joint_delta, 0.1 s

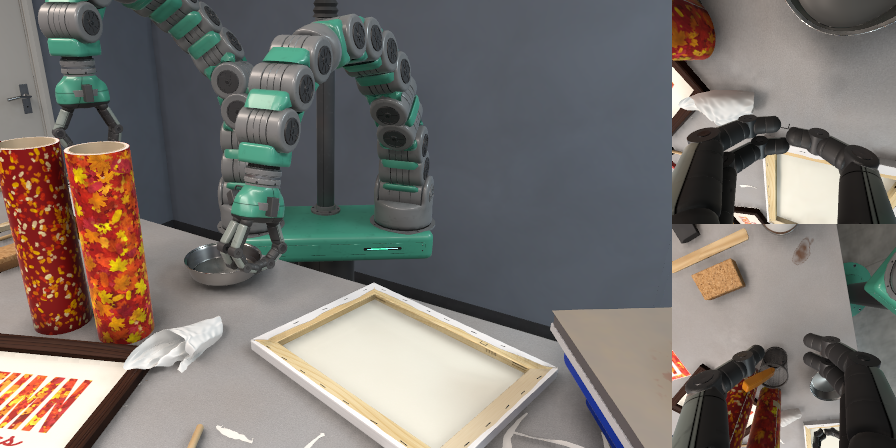R joints 14 0 17 20 -36 33 -145, 369 -490 231, 0 0 -100, -58 82 0, 43, tips 0 -30 146, 12 29 147, -12 29 147. L joints -25 12 -6 17 11 21 -21, 632 -163 83, 23 -14 -96, -59 76 -25, 0, tips 0 11 129, 12 -11 131, -12 -1 129. Camera 1424 -84 477, -93 7 -36, 8 100 1

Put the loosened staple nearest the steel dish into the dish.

Rt500499500i500500500m500500500 L471488493513522498522500t500498498i500503498m500500500
